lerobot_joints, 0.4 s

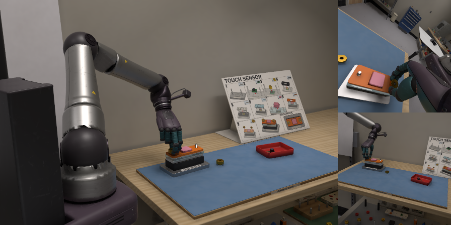R joints -53 52 -48 82 8 84 127, 502 105 97, 0 -1 -100, -48 -88 0, 19, tips 14 30 124, 24 60 125, 6 67 126, -10 43 55, -22 42 51. Torso joints 688. Base. Camera -451 -729 571, 72 64 -26, 66 -75 -1
{"j1.pos": -53.0, "j2.pos": 52.2, "j3.pos": -47.8, "j4.pos": 81.9, "j5.pos": 7.7, "j6.pos": 83.8, "j7.pos": 126.8, "grip.pos": 20, "thumb_x.pos": 14.4, "thumb_y.pos": 29.7, "thumb_z.pos": 123.8, "index_x.pos": 23.8, "index_y.pos": 60.4, "index_z.pos": 124.8, "middle_x.pos": 6.3, "middle_y.pos": 66.6, "middle_z.pos": 126.3, "ring_x.pos": -10.2, "ring_y.pos": 43.4, "ring_z.pos": 55.4, "little_x.pos": -22.1, "little_y.pos": 42.1, "little_z.pos": 50.5, "t1.pos": 687.8, "forward.pos": 0.0, "left.pos": 0.0, "turn_left.pos": 0.0}

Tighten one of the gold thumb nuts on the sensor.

{"j1.pos": -53.0, "j2.pos": 52.1, "j3.pos": -47.8, "j4.pos": 81.9, "j5.pos": 7.6, "j6.pos": 83.8, "j7.pos": 126.8, "grip.pos": 40, "thumb_x.pos": 15.3, "thumb_y.pos": 19.9, "thumb_z.pos": 123.8, "index_x.pos": 23.8, "index_y.pos": 74.0, "index_z.pos": 124.9, "middle_x.pos": 6.2, "middle_y.pos": 74.8, "middle_z.pos": 125.3, "ring_x.pos": -10.2, "ring_y.pos": 41.9, "ring_z.pos": 59.4, "little_x.pos": -21.6, "little_y.pos": 40.6, "little_z.pos": 53.5, "t1.pos": 687.8, "forward.pos": 0.0, "left.pos": 0.1, "turn_left.pos": 0.0}
